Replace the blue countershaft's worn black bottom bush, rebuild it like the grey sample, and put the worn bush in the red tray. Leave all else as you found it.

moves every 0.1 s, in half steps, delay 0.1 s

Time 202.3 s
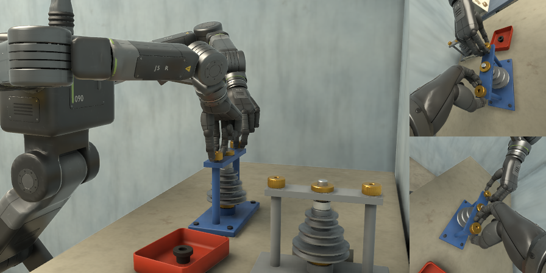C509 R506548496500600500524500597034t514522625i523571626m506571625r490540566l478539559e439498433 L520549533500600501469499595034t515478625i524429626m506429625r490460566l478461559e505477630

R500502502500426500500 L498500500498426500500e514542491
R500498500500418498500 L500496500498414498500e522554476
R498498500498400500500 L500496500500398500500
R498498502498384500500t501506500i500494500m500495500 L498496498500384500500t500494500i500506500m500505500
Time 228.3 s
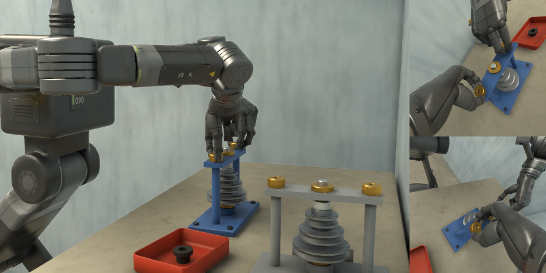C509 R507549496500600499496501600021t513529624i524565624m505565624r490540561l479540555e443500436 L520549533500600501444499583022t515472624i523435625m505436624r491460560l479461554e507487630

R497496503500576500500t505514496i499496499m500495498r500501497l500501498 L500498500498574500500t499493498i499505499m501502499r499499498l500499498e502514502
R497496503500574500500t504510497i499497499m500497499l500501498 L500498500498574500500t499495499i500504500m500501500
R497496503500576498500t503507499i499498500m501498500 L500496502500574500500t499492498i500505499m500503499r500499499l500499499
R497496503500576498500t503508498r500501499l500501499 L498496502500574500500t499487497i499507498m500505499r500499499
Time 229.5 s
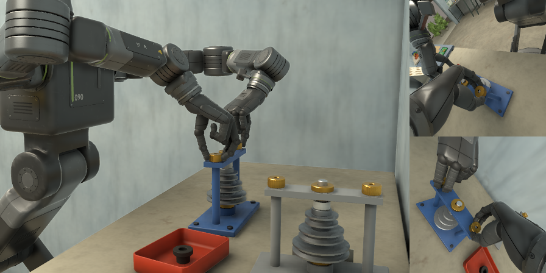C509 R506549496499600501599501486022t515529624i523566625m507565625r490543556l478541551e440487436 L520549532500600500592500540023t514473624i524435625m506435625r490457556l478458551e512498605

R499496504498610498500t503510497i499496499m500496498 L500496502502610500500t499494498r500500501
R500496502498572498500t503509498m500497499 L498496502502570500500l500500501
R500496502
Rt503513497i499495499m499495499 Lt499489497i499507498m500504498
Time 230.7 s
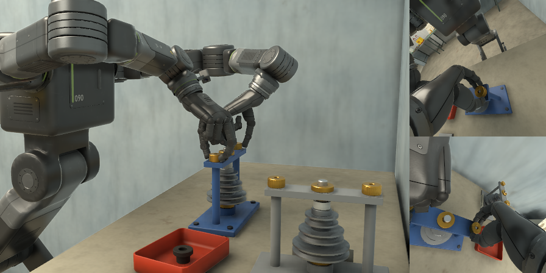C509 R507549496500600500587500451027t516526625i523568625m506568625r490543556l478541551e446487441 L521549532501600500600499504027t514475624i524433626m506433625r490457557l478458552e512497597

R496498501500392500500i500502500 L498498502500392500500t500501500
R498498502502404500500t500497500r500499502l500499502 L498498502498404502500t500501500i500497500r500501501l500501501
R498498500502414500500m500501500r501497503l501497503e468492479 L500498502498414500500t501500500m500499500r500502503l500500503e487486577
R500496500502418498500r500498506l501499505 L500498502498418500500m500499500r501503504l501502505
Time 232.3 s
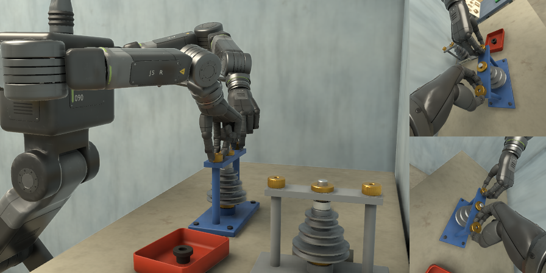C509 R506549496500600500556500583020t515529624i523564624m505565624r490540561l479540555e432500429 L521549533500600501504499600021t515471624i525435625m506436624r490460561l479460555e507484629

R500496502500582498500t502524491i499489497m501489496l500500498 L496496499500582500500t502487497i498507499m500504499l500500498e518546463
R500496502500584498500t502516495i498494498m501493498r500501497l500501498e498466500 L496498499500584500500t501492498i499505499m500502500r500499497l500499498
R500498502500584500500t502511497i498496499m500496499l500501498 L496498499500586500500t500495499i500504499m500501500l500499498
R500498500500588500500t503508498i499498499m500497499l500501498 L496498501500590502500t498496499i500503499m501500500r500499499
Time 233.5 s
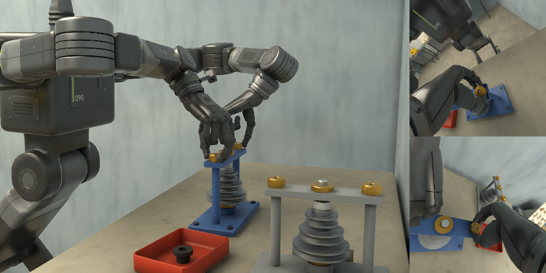C509 R507549496501600500573499432023t509527624i523565625m507566625r490542557l478541551e450493444 L521549532500600500598500481024t519473624i524434625m506434625r490458558l478459553e511495592

Rt502498500i500503500m500503500 Lt499502500i500497500m500497500
Rt501496500i500504500m500504500 Lt499503500i500496500m500496500
Rt501492500i500508500m500508500r500500502l501498502 Lt499508500i500492500m500492500r500501503l500500502
Rt502493500r500499506l500498505 Lt499507500r500501505
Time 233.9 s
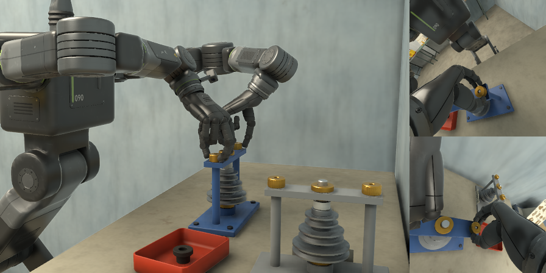C509 R507549496500600500573500431032t512523624i524570625m507571625r490541557l478541551e451493444 L521549532500600500598500480032t516477624i524430625m506429625r490458558l478459553e511495591

Rl500500504 Ll501502503
Rr500500503l500500503 Lr500501504l501502504
Rr500500502 Lr500501503l500501502
Rr500500502l500500502 Lr500500502l500500502
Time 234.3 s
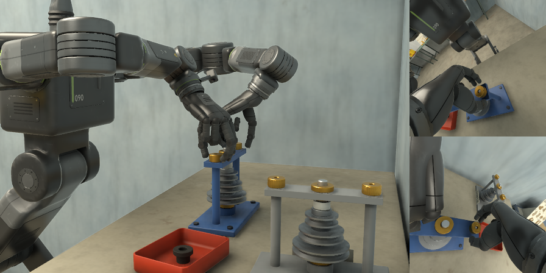C509 R507549496500600500573500431044t514518624i523576625m507576625r490541563l478540556e451493444 L521549532500600500598500480044t515483624i524424625m506424625r490459563l479461557e511495591

Rr500500502 Lr500500501l500500502
Rr500500502l501500502
Lr500500501
hold
Rl500500501
R498494502t501496500i500504500m500504500 L498494502t500503500i500496500m500497500
R498478502t501492500i500508500m500508500 L498480502t500508500i500492500m500492500
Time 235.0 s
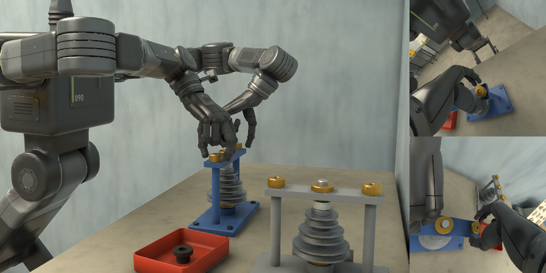C509 R507549496500600500573500431044t514517624i523576625m507577625r490541566l479539559e451493444 L521549532500600500598499480044t515483624i524424625m506423625r490460566l478461559e511495591

R496458499 L497458505e500476500
R488432489 L496434518e499460514
R475418476 L494418536
R459418462 L493418558
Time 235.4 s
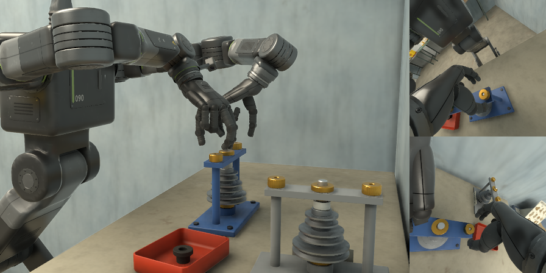C509 R505540495500600500573500431059t515510624i523584625m507584625r490541566l478539559e449490443 L520540534501600500598499480059t515490624i524416625m506416625r490460566l478461559e511491593

R451432454 L493430570
R456448459e450476466 L494448562
R470464471e462478477 L497466542
R485480484e481486492 L500482520
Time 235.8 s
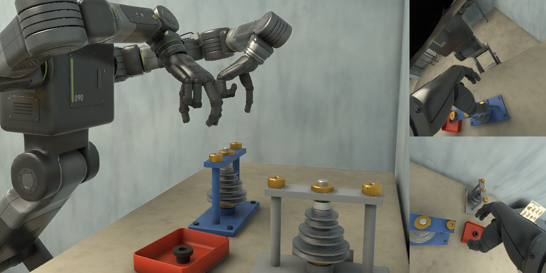C509 R497527486501600500573500431060t515509624i523584625m507584625r490541566l478539559e439483436 L519528546501600499598499480060t515491624i524416625m506416625r490460566l478461559e511485605

Re495498497 L500492508
hold
hold
hold
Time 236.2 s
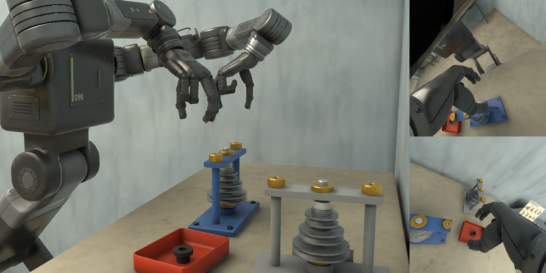C509 R496526485500600500573500431060t515509624i523584625m507584625r490541566l478539559e437482434 L520526548501600500598499480060t515491624i524416625m506416625r490460566l478461559e510483607

hold
R498498502
hold
hold
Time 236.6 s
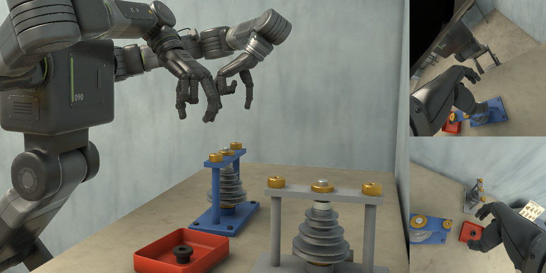C509 R496526485500600500573500431060t515509624i523584625m507584625r490541566l478539559e437482434 L520526548500600500598499480060t515491624i524416625m506416625r490460566l478461559e510483607

hold
hold
hold
hold
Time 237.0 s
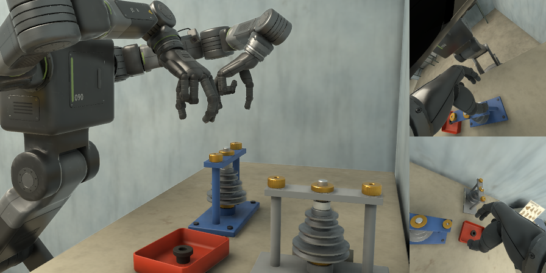C509 R496526485500600500573500431060t515509624i523584625m507584625r490541566l478539559e437482434 L520526548500600500598499480060t515491624i524416625m506416625r490460566l478461559e510483607

done
